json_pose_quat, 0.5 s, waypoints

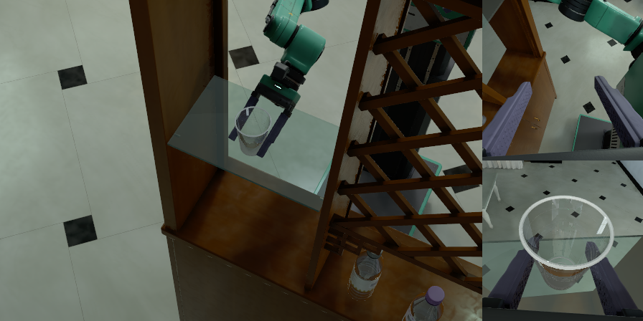R 755 -189 457, 86 -13 -50, -15 -99 -1, 59. L 263 48 559, 24 -72 -65, -95 -32 1, 80. Camera 1507 164 1695, -48 -24 -84, -46 89 1
{"right": {"position": [0.755, -0.189, 0.457], "rotation": [0.035, 0.863, -0.068, 0.499], "gripper": 0.059}, "left": {"position": [0.263, 0.048, 0.559], "rotation": [0.247, 0.740, -0.528, 0.336], "gripper": 0.080}}

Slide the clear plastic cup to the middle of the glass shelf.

{"right": {"position": [0.739, -0.187, 0.457], "rotation": [0.032, 0.866, -0.068, 0.495], "gripper": 0.058}, "left": {"position": [0.264, 0.048, 0.559]}}
